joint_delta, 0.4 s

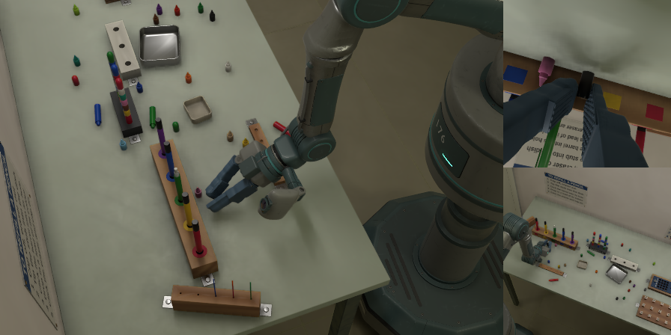R joints 2 60 117 -8 -54 1, 671 7 38, 83 8 -55, -10 99 0, 12. Torso joints 235. Base. Camera 755 701 1217, -13 -54 -83, -97 24 -1

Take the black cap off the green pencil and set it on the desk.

R500518490501492498488 B500500500
